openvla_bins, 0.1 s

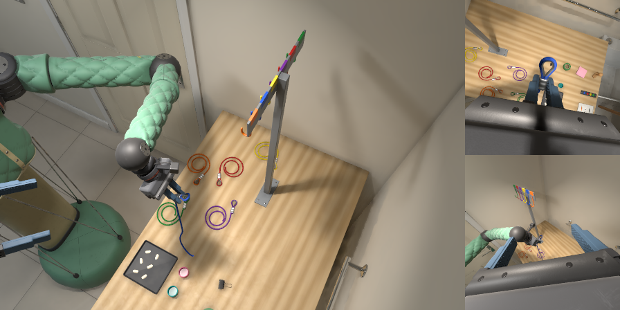R -367 102 695, 84 -19 51, 47 73 -49, 110. L -159 123 1098, 48 60 64, -42 80 -44, 15. Camera 2390, -2 -49 -87

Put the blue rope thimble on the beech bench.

128 128 128 128 128 128 255 132 140 143 129 127 129 0
